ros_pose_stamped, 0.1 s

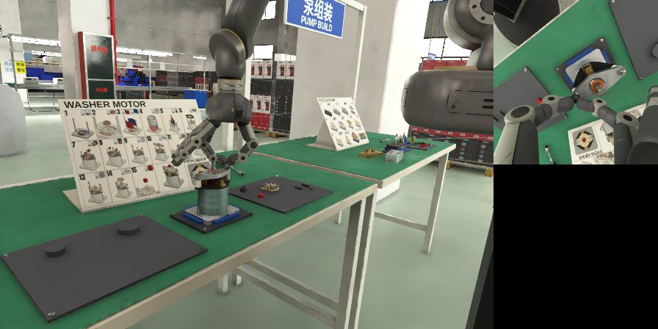R 543 -47 126, 1 0 -100, 81 59 1, 3, tips 0 -15 159, 30 124 157, 0 12 161, -30 124 157. Base. Camera 184 688 328, 37 -90 -24, -92 -39 5
pose: {position: {x: 0.5429, y: -0.0468, z: 0.1260}, orientation: {x: 0.453, y: 0.892, z: 0.002, w: 0.002}}
gripper: {position: 0.0032}
thumb: {thumb_x: 0.0000, thumb_y: -0.0150, thumb_z: 0.1588}
index: {index_x: 0.0303, index_y: 0.1243, index_z: 0.1572}
middle: {middle_x: 0.0000, middle_y: 0.0116, middle_z: 0.1608}
ring: {ring_x: -0.0303, ring_y: 0.1241, ring_z: 0.1572}
base: {forward: 0.0000, left: 0.0000, turn_left: 0.000}

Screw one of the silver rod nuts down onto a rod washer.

pose: {position: {x: 0.5429, y: -0.0467, z: 0.1249}, orientation: {x: 0.502, y: 0.865, z: 0.002, w: 0.002}}
gripper: {position: 0.0000}
thumb: {thumb_x: 0.0000, thumb_y: -0.0100, thumb_z: 0.1548}
index: {index_x: 0.0303, index_y: 0.1173, index_z: 0.1632}
middle: {middle_x: 0.0000, middle_y: 0.0046, middle_z: 0.1558}
ring: {ring_x: -0.0303, ring_y: 0.1181, ring_z: 0.1622}
base: {forward: 0.0001, left: 0.0000, turn_left: 0.000}
